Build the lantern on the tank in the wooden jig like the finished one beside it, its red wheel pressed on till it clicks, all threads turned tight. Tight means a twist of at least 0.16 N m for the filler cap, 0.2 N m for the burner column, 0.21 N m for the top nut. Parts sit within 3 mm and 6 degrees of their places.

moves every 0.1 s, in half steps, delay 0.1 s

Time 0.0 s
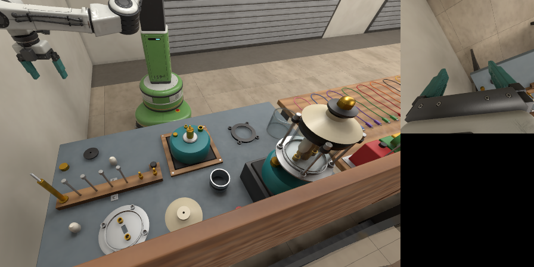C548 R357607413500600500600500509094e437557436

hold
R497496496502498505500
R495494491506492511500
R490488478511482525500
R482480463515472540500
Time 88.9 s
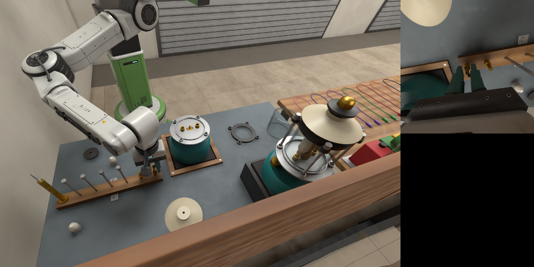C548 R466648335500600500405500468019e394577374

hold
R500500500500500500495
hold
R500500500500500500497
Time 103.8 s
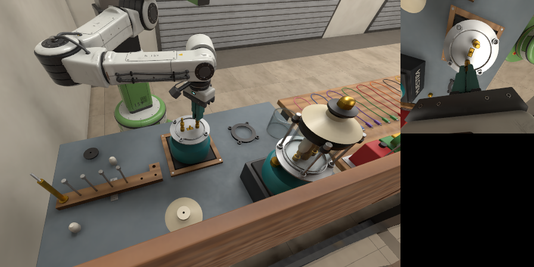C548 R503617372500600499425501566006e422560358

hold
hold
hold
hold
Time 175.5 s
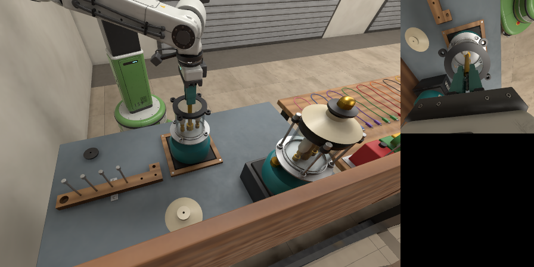C548 R496597369500600500483500599014e416517368

hold
R499500502
R501500503
hold
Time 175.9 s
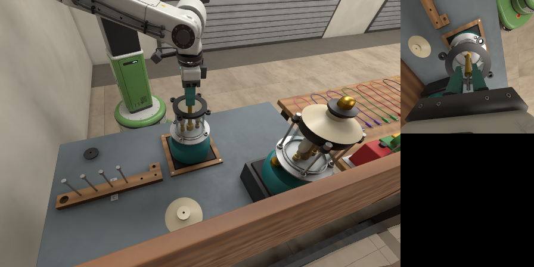C548 R496597369500600500486500599024e416516368

hold
hold
R499500502500452500500
R499500502500406500500
R500500500500384500500e490544484
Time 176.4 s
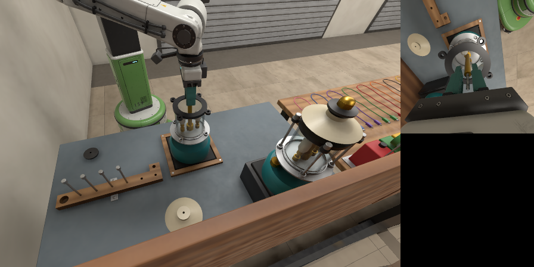C548 R496597369500600500464500593024e416519367

R500500500500384500500
R500500500500382500500
R500498500500382500500
R500498500500382500500
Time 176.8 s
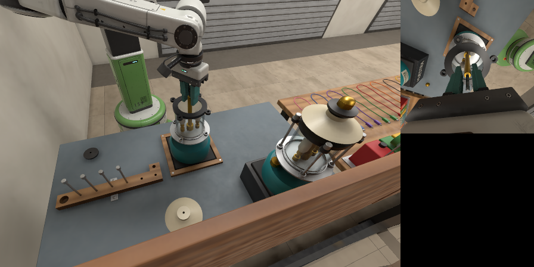C548 R496597369500600500406500535024e415527364

R497500501500384500500
R497500501500384500500
R498500499500382500500
R500500500500382500500
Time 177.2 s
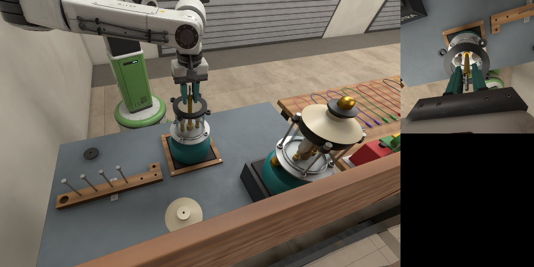C548 R496597369500600500407500463024e414532363

R500500500500382500500
R500500500500382500500
R500498500500382500500
R500500500500384500500
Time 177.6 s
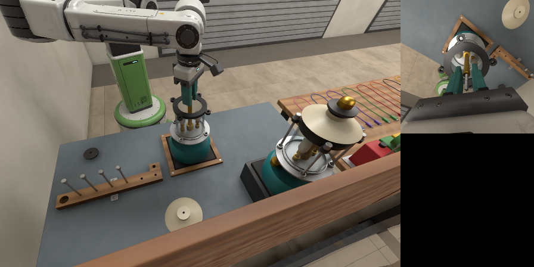C548 R496597369500600500467500406024e414537362

R500500500500384500500e503530495
R500500500500382500500
R500498500500382500500
R500498500500382500500
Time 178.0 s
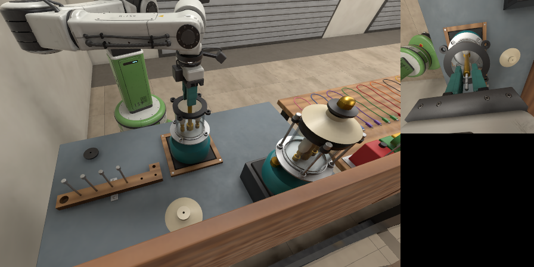C548 R496597369500600500558500418024e414544361

R500500500500382500500
R500500500500382500500
R502500501500382500500
R502500501500384500500
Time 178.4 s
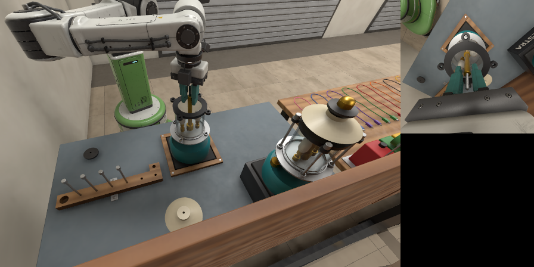C548 R496597369500600500599500489024e414547360

R500500500500384500500
R500498500500382500500
R500498500500382500500
R502500501500382500500
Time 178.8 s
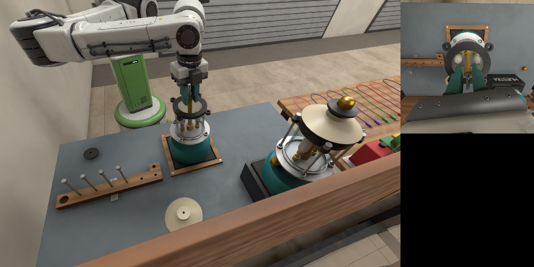C548 R496597369501600500574499567024e415550360

R502500501500390500476
R500500500500430500500
R497500501499472502500
hold
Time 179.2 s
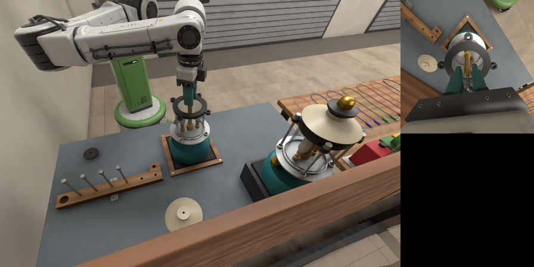C548 R496597369500600501520499598024e415552360

R500498500500500500500
hold
R501498498
hold
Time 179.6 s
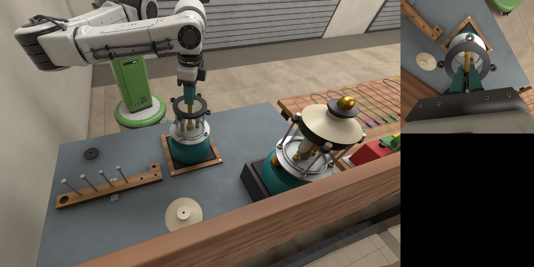C548 R496597369500600500519500598014e416552360

hold
R501498498498548499500
R501498498498596499500
R499498497498618499500e499492502
R499498497500618500500
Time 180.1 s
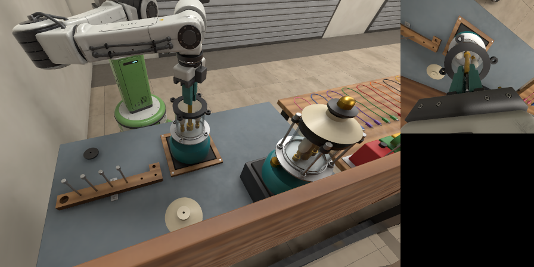C548 R496597369500600500566500575014e415551360

R499498497500618500500
R499498497498620499500
R499498497498620499500
R499498497500620500500
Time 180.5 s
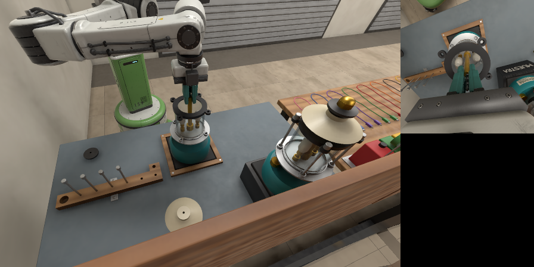C548 R496597369500600500599500511014e415549360

R499498497500620500500
R499498497499620502500
R498498499499620502500
R498498499499620502500
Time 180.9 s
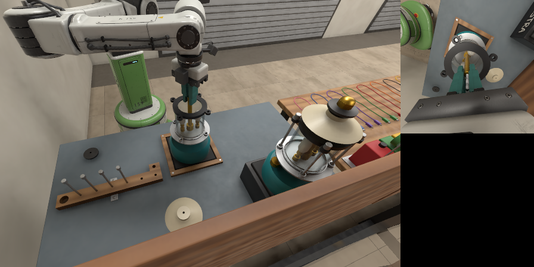C548 R496597369500600500566500425014e414544361

R498498499499620502500e499482502
R498498499499620502500
R498498499499620502500
R498498499499620502500
